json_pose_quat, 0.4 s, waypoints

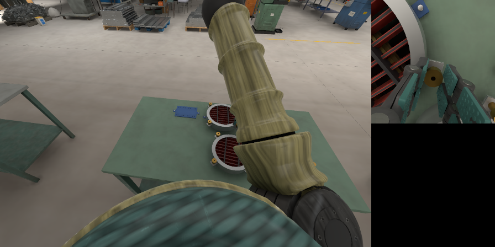R 527 -609 74, -1 1 -100, -99 -14 0, 25. Base. Camera 121 -33 778, 60 -27 -76, -41 -91 0
{"arm": {"position": [0.527, -0.609, 0.074], "rotation": [0.002, -0.756, 0.654, 0.006], "gripper": 0.025}, "base": [0.000, 0.000, 0.000]}

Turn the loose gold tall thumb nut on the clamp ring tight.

{"arm": {"position": [0.528, -0.608, 0.075], "rotation": [0.003, -0.759, 0.651, 0.006], "gripper": 0.035}}
